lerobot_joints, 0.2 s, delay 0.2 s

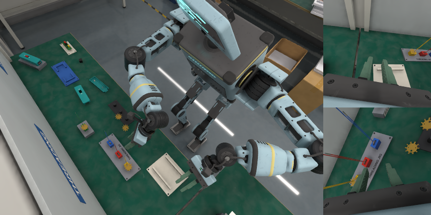R joints 123 -2 -96 72 57 -93 -50, 627 21 869, 52 -28 -81, -74 -62 -27, 45. L joints 146 71 -121 124 41 -43 -113, 586 310 922, 80 -16 -57, -20 -98 0, 24. Torso joints 332. Base. Camera 768 334 1702, -38 -37 -85, -75 66 6
{"right_j1.pos": 123.1, "right_j2.pos": -2.5, "right_j3.pos": -96.3, "right_j4.pos": 72.3, "right_j5.pos": 57.5, "right_j6.pos": -92.7, "right_j7.pos": -49.7, "right_grip.pos": 41, "left_j1.pos": 145.7, "left_j2.pos": 70.7, "left_j3.pos": -121.4, "left_j4.pos": 124.0, "left_j5.pos": 40.7, "left_j6.pos": -42.9, "left_j7.pos": -113.0, "left_grip.pos": 22, "t1.pos": 331.6, "forward.pos": 0.0, "left.pos": 0.0, "turn_left.pos": 0.0}

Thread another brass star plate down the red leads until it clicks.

{"right_j1.pos": 120.3, "right_j2.pos": 0.8, "right_j3.pos": -89.9, "right_j4.pos": 71.0, "right_j5.pos": 62.5, "right_j6.pos": -98.4, "right_j7.pos": -35.6, "right_grip.pos": 41, "left_j1.pos": 145.7, "left_j2.pos": 70.7, "left_j3.pos": -121.4, "left_j4.pos": 124.0, "left_j5.pos": 40.7, "left_j6.pos": -43.0, "left_j7.pos": -113.0, "left_grip.pos": 22, "t1.pos": 331.5, "forward.pos": 0.0, "left.pos": 0.0, "turn_left.pos": 0.0}
